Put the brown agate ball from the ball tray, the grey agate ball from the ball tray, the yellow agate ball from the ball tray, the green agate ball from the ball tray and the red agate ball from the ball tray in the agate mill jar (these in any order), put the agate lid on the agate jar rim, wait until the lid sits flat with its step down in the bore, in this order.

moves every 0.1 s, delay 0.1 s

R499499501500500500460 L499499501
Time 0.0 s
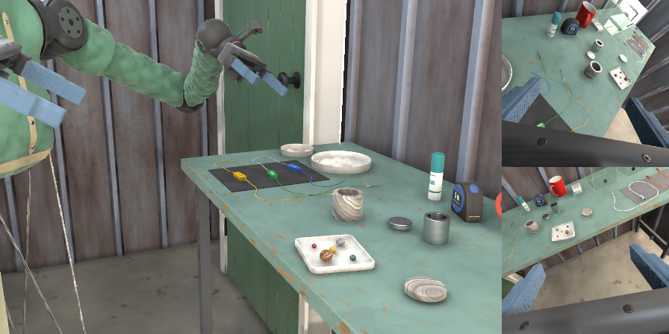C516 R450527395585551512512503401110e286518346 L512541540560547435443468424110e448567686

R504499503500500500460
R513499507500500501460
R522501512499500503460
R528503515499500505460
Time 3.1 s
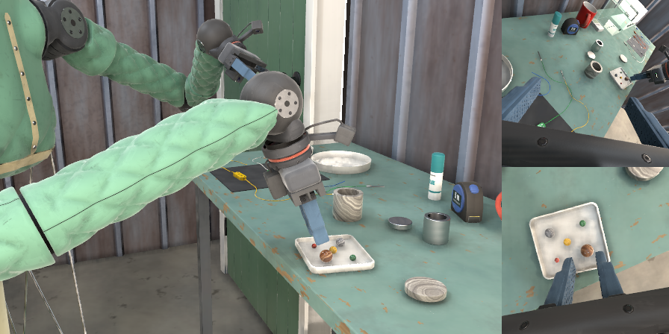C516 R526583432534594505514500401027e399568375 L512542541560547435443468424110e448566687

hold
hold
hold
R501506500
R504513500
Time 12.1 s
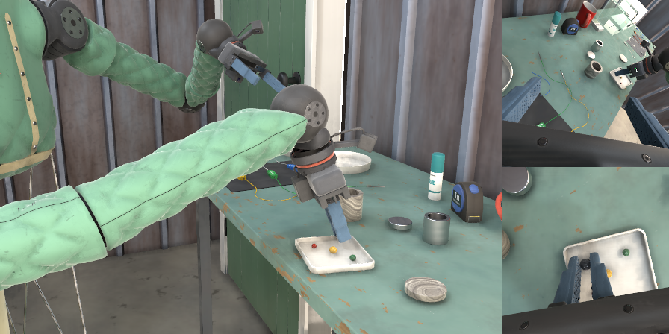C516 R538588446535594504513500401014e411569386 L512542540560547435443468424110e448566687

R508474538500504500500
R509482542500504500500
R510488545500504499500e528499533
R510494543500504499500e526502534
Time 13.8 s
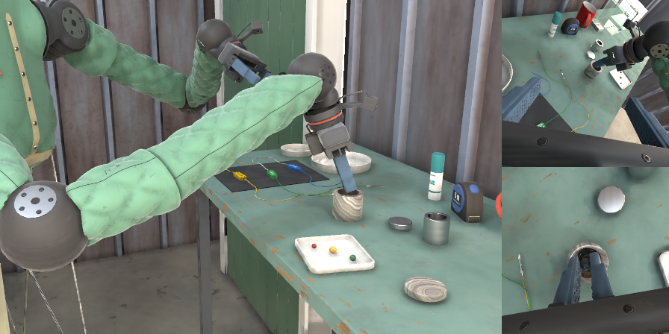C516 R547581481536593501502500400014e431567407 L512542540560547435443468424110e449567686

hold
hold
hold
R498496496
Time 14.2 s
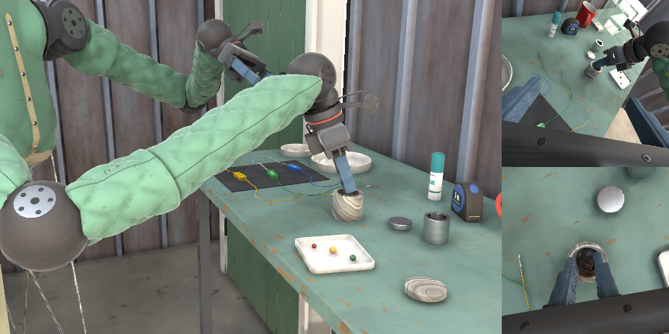C516 R546581481536593501502500400022e431567407 L512542540560547435443468424110e449567686

R495492488
R490491475500502500500
R486492463500505500500
R483496454500507500500
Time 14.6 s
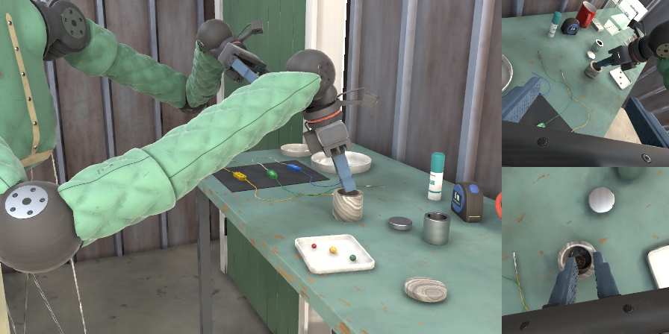C516 R545579476536593500501500400022e429566403 L512542540560547435443468424110e449567686

R482499451500507500500e478505477
R482503451500507501500e476507478
R482506452500507501500
R484510458500506500500 L499499500
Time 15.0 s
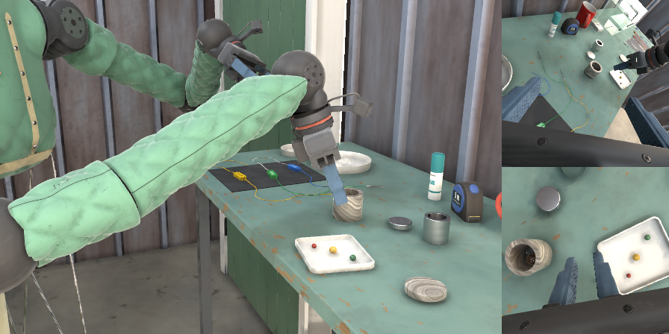C516 R538578455535594497491500400022e418568392 L512541540560547435443468424110e448566687

R487513465500505500500
R490514475500504500500
R494512487
R497509494
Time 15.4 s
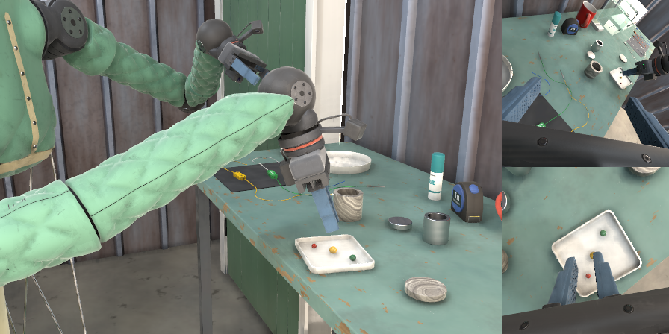C516 R532584441535594494483500401022e409570384 L512541540560547435443468424110e448566687

R499503498
hold
hold
R500503499
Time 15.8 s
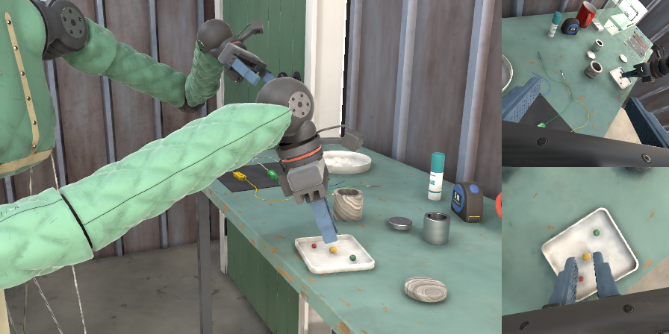C516 R532587439535594494483500401022e407571383 L512542540560547435443468424110e448566687

R502508498
R503510499
R503508499
R502506499
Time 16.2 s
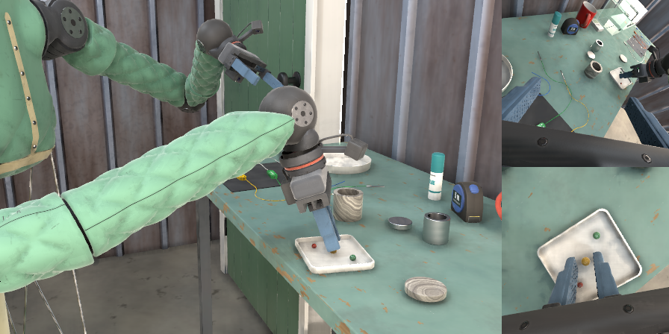C516 R533591439534594494483500401022e407572384 L512542540560547435443468424110e448566687

R501504499
hold
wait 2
R498498500500501500487
hold
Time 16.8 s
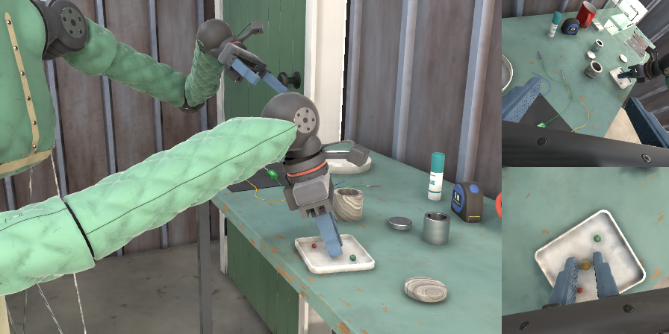C516 R534592439535594494483500401022e407573384 L512542540560547435443468424110e448566687

R499499500500500500500
hold
hold
R499499499500500500497
R499493501
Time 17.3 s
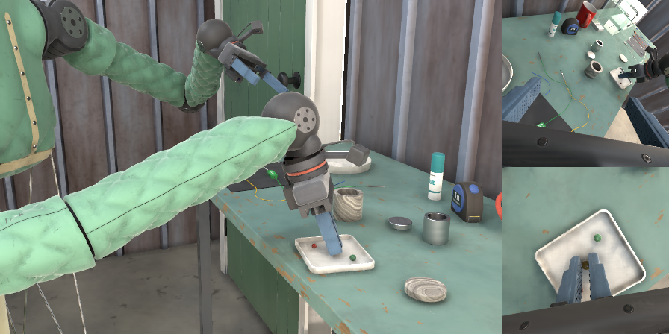C516 R534592439534594494483500402010e407573385 L512542540560547435443468424110e448566687

R500484504500499500500
R503475514500497500500
R508469528500495500500
R511472540500494500500
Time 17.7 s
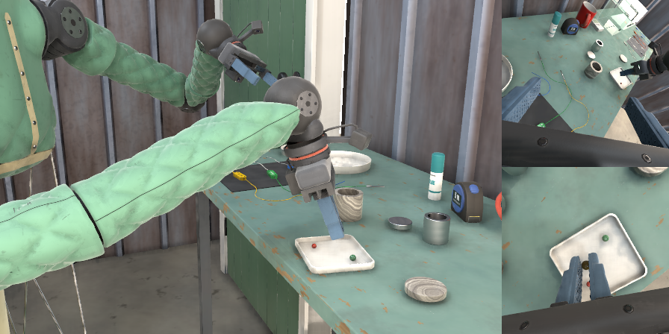C516 R535585443534594495485500401010e410570385 L512542540560547435443468424110e448566687

R513479547500493499500e531494528
R514487548500493499500e529498531
R514492549500493499500
R513496547500494499500
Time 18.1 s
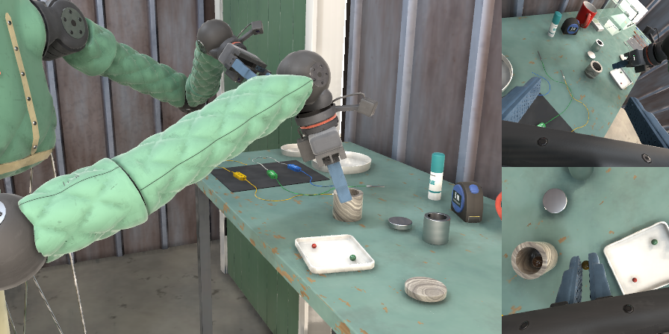C516 R542578463535594498496500400010e422567395 L512542540560547435443468424110e448567687

R510501540500495500500
R507504531500496500500
R505506519
R502505509
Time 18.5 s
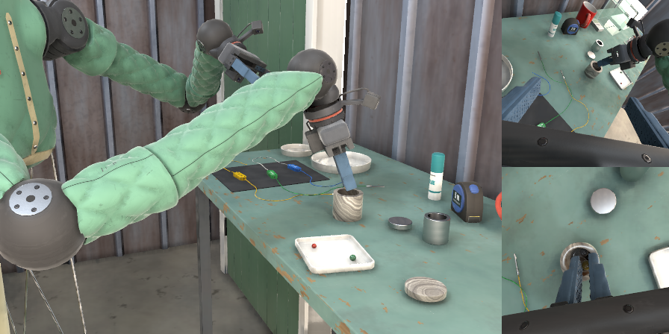C516 R546579479535594500502499400010e430566406 L512542541560547435443468424110e449566687

hold
hold
hold
R499499500500500500510
hold
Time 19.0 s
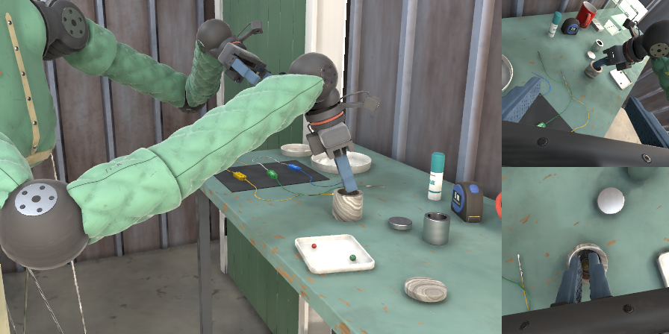C516 R547581480536593501502500400010e431566407 L512542541560547435443468424110e448566687

hold
hold
R497496494
R496492485
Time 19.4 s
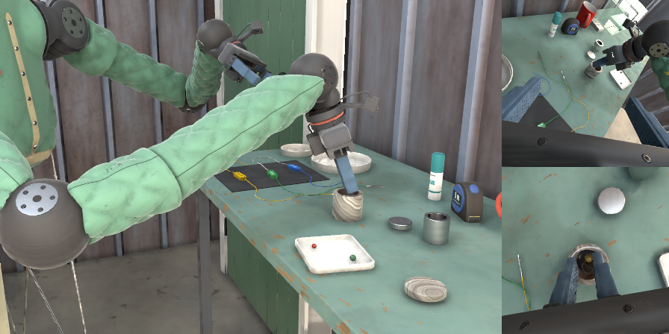C516 R547581481535594500502500400020e431566408 L512542541560547435443468424110e449566687

R494490471500498500500
R492492458501496500500
R490495448501496501500e481500475
R489499446500496501500e480501476
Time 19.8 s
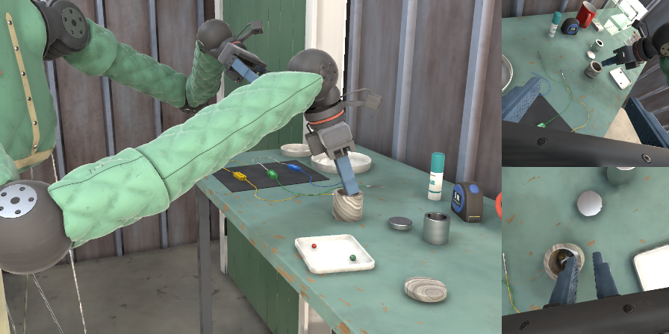C516 R545578469535594502505500400020e426565400 L512542540560547435443468424110e449566686

R490502446500496501500
R490506446500496501500
R491509450500496501500
R492512457500496501500
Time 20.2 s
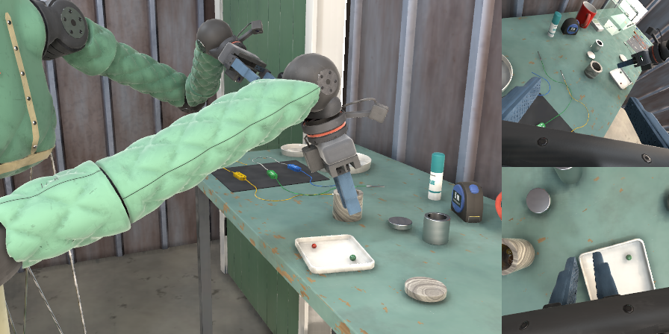C516 R541579447534594504511500401020e416565388 L512542540560547435443468424110e448566687

R494513470
R496513483
R497509493
R498504498
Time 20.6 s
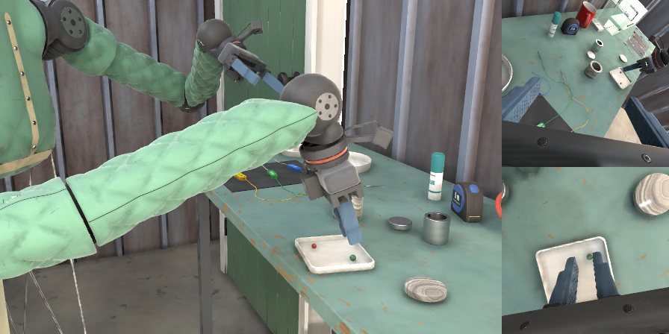C516 R539585433533594505515501401020e409566382 L512542540560547435443468424110e448566687

hold
hold
R499498499
R500501499
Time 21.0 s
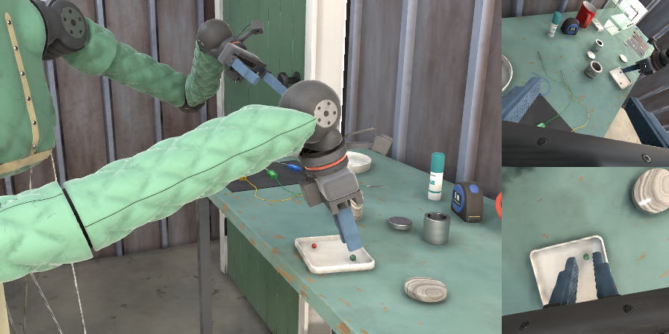C516 R539587432532594505515500401020e408566381 L512542540560547435443468424110e448566687

R501506500
R502510500
R502509500
R502507500
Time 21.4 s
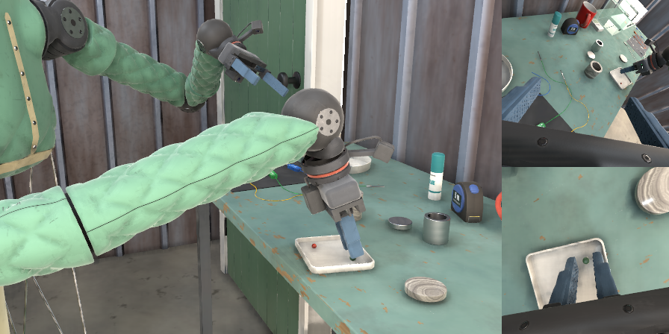C516 R540590432532594505515500401020e408567382 L512542540560547435443468424110e448566687

R501504500
R500502500
hold
hold
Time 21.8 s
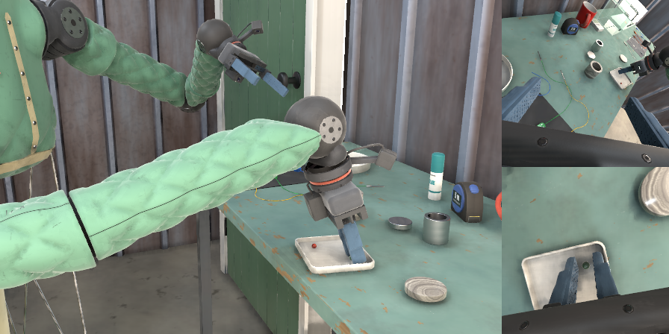C516 R541593433532594505515500401020e408568383 L512542540560547435443468424110e448566687

hold
R499498500500500500487
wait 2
R498499499
hold
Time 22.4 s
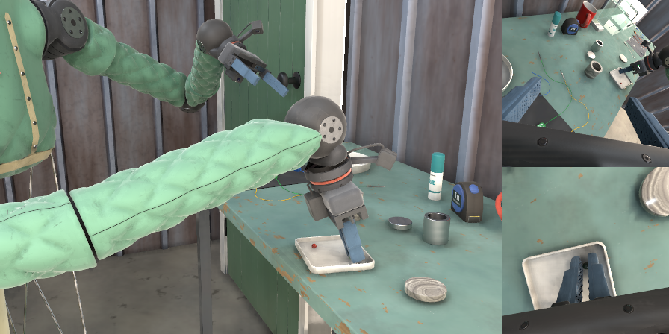C516 R541592433532594505515500401009e409568383 L512542540560547435443468424110e448566687

hold
R499494501500500500497
R500486503
R501477512500501499500
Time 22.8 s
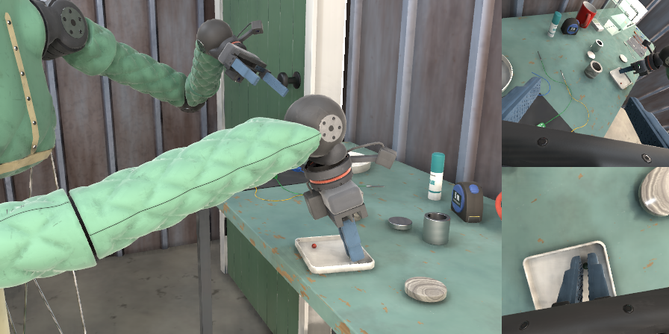C516 R541591433532595505515500401008e409568383 L512542540560547435443468424110e448566687

R502472524500502499500
R503474536500503499500e523497520
R504478543500504499500e526499525
R504485546500504499500e526500527
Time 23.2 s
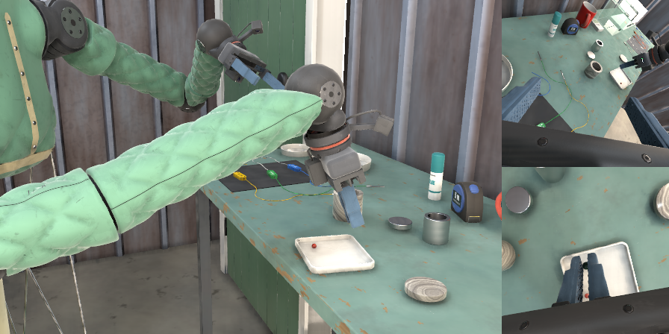C516 R542581445534594504511500401008e414565386 L512542540560547435443468424110e448566687

R505489547500503499500
R505494548500503499500
R505496548500504499500
R504499543
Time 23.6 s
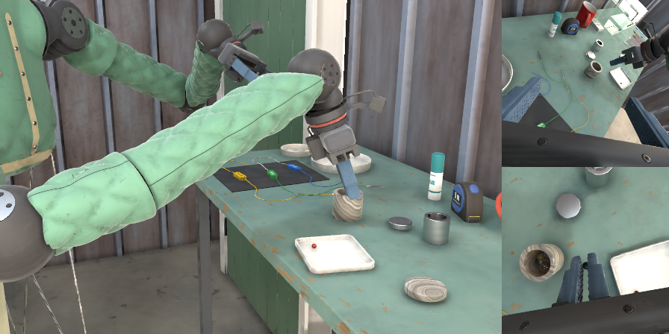C516 R545578465535594502506500400008e424565396 L512542540560547435443468424110e448566687

R503502536500502499500
R501505527500502499500
R500505516
R500504508
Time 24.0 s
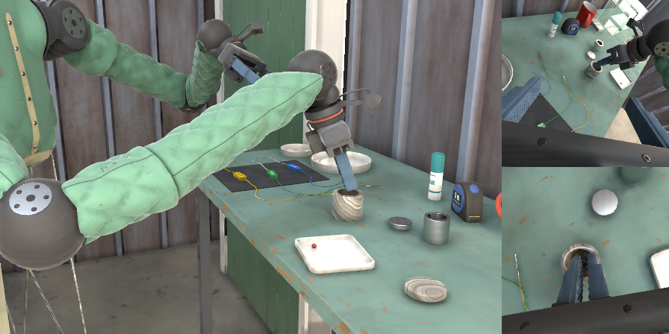C516 R547580479536593500502499400008e430566406 L512542541560547435443468424110e449566687

hold
hold
hold
R498499500500500500510
hold
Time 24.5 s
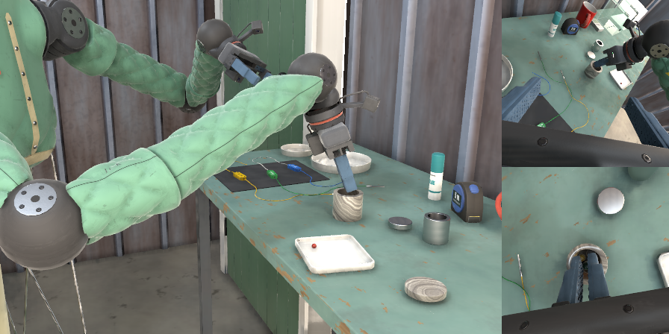C516 R547581481536593501503500400008e431566407 L512542541560547435443468424110e449566687

hold
R499498499
R497496496
R493492489500501500500
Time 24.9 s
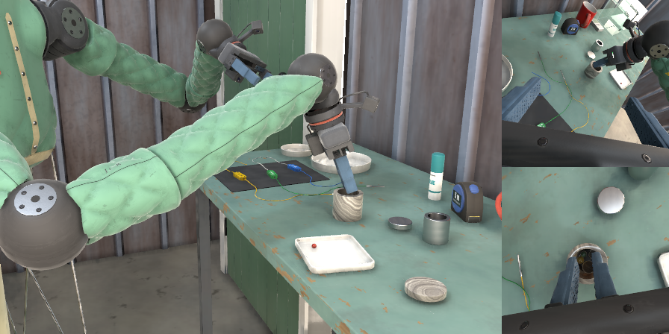C516 R547581480536593500503500400018e431566407 L512542540560547435443468424110e449566687

R486491478500502501500e492502490
R480492467501504501500
R475496459501506501500
R473499456500507501500
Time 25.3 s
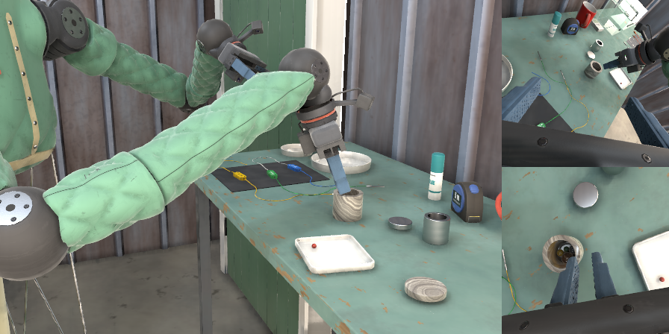C516 R541578470535594500498500400018e426567401 L512542540560547435443468424110e449566686

R474502457500507502500
R475505458500506502500
R477510462500505502500
R481514468500505501500e478511486
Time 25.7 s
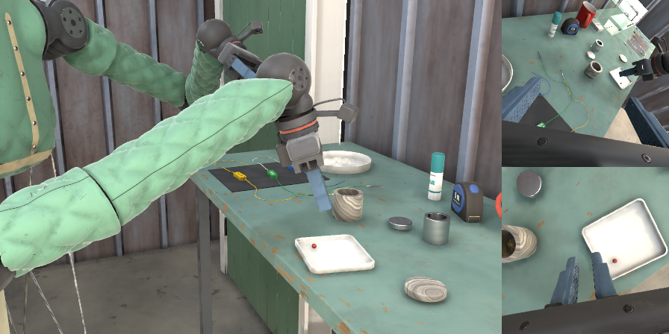C516 R530580452533594496489500401018e414569389 L512542540560547435443468424110e448566687

R487514478500504501500
R492513489
R496508495
hold
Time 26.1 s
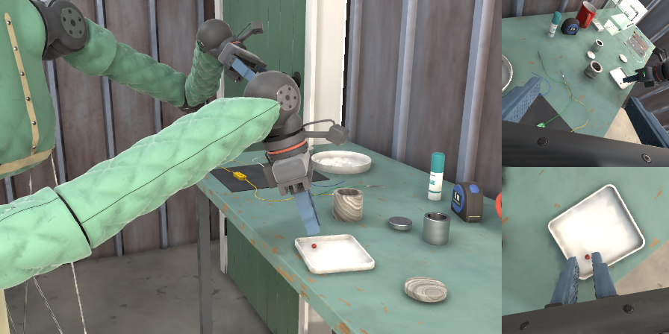C516 R526586444531595495484500401018e406572383 L512542540560547435443468424110e448566687

hold
hold
R500504499
R502509499
R502511499
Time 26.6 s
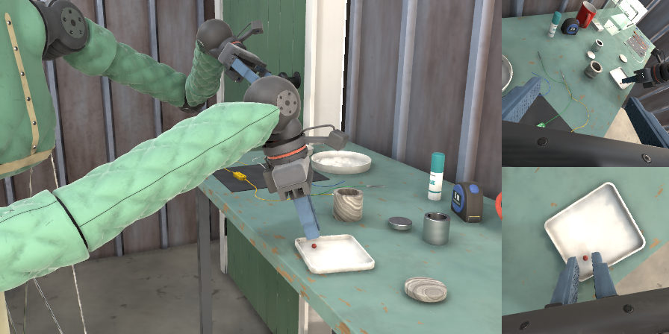C516 R526588444531595495484500401018e406573383 L512542540560547435443468424110e448566687

R502509499
R501506499
R501503499
R500501499
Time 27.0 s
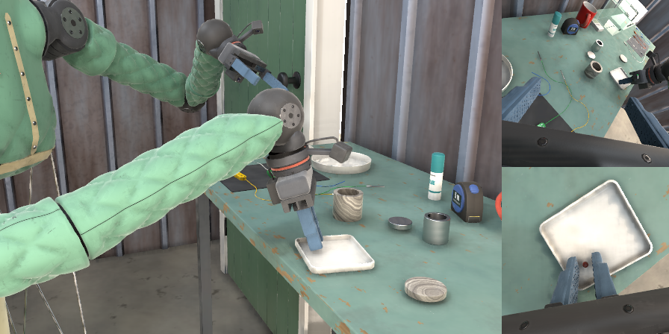C516 R527592443531595495484500401018e405574384 L512542540560547435443468424110e448566687

hold
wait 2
R499498500500500500488
hold
hold
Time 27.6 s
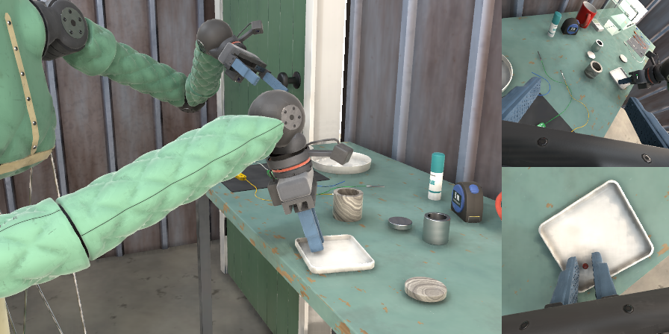C516 R527593443531595495484500401015e405574384 L512542540560547435443468424110e448566687

hold
R499494501
R500484503
R505475512500500499500
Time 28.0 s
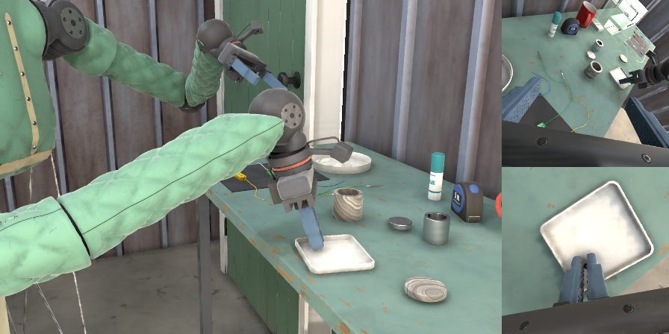C516 R527591444531595495484500401007e406574384 L512542540560547435443468424110e448566687

R512470524
R518472535500500499500
R521478541500500498500
R522486544
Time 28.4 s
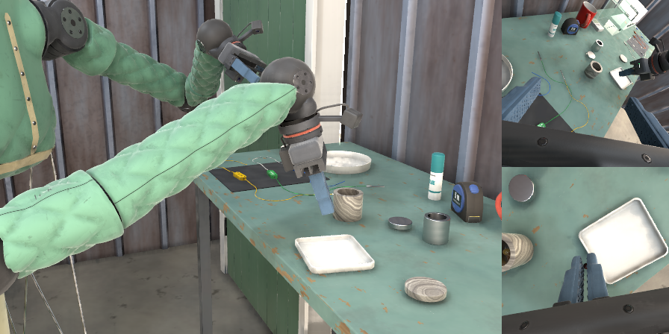C516 R534580455532594495484500401007e415569390 L512542541560547435443468424110e448566687

R523492546500500498500e533497539
R522496543
R519500537500500498500
R513504526
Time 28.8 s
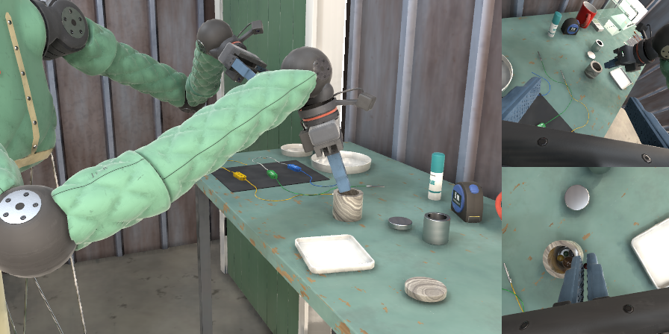C516 R544578474534594495484500401007e428567404 L513542540560547435443468424110e448566687

R507507517
R503505508 L498498499
hold
R499499500
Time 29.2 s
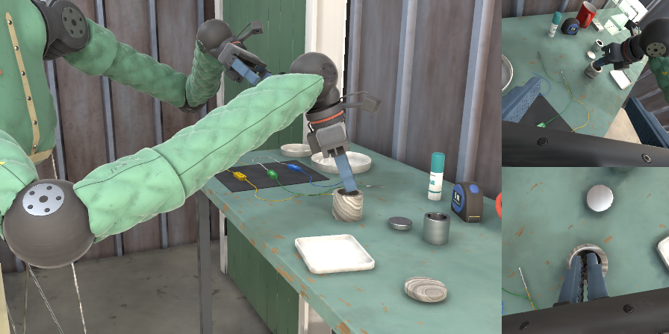C516 R547581480535594495484500401007e432567410 L512542540560547435443468424110e449566687

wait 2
R498498500500500500540
R498498500500500500540
R499498500500500500540
R499498499500500500540
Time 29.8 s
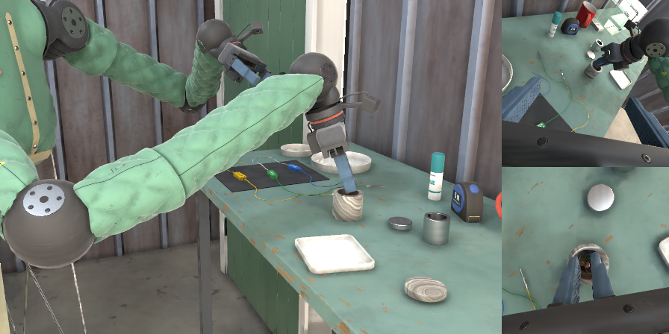C516 R547581481535594495484500401025e432567410 L512542540560547435443468424110e449566687

R499498499500500500525
hold
hold
hold
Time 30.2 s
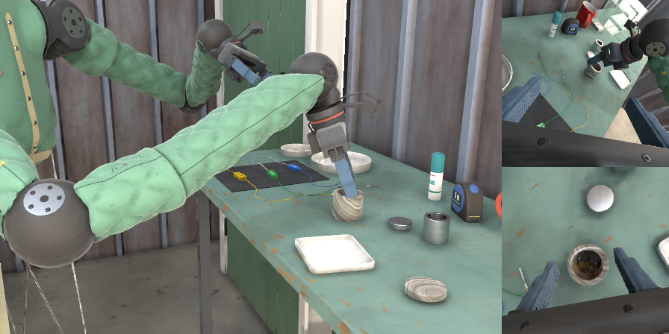C516 R547581480535594495484500401071e432567410 L512542540560547435443468424110e449566687

R499497495
R500495486
R502493472500501499500
R504493458500502499500
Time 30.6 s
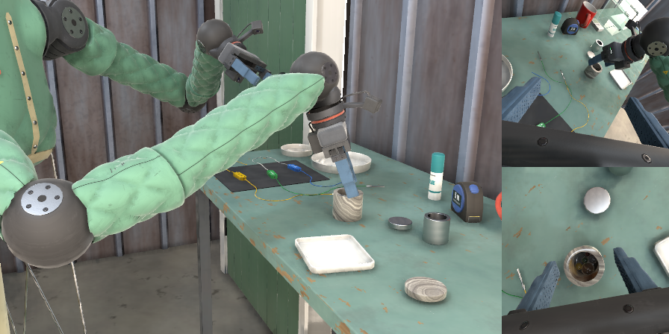C516 R548580478535594495484500401071e432567409 L512542540560547435443468424110e449566687

R506495449500503500500
R506497447500503500500e491497485
R506498445500503500500
R506499446500503500500
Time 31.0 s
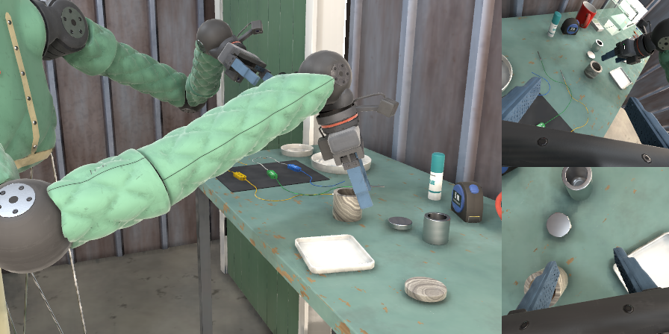C516 R550579458535593493481500402071e427564400 L512542540560547435443468424110e448566687

R506500447500503499500
R506501446500503499500
R506502446499503499500
R506503448499503500500
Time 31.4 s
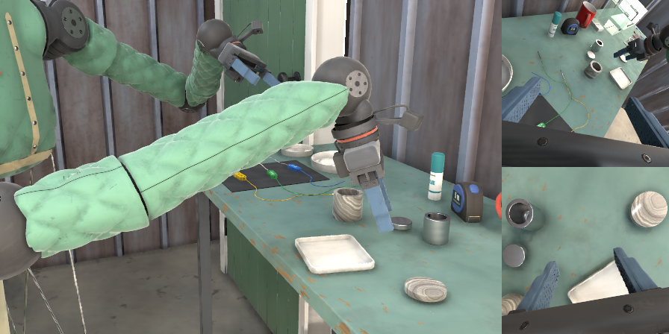C516 R553580435535593492477500403071e422562392 L512542540560547435443468424110e448566687

R505506451500502500500
R504508458500502499500
R503509470e499504501
R501509481
